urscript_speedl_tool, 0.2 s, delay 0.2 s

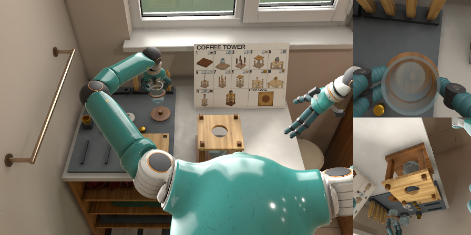R 354 838 764, -51 84 19, -35 0 -94, 126, tips 0 -75 146, 12 74 147, -12 74 147. L -121 992 1090, -1 95 32, 100 0 3, 51, tips 0 34 145, 12 -34 147, -12 -34 146. Base. Camera 1971, -3 74 68, 100 4 0

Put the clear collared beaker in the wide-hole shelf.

speedl(in_tool([0.000, 0.000, 0.000, 0.00, 0.00, 0.00]), a=5) # right
rq_move(0) # right
set_thumb([0.000, 0.000, 0.000]) # right
set_index([0.000, 0.000, 0.000]) # right
set_middle([0.000, 0.000, 0.000]) # right
speedl(in_tool([-0.101, 0.149, -0.144, 0.03, 0.00, -0.04]), a=5) # left
rq_move(181) # left
set_thumb([0.000, 0.000, 0.000]) # left
set_index([0.000, 0.000, 0.000]) # left
set_middle([0.000, 0.000, 0.000]) # left
set_base([0.000, 0.000, 0.00])
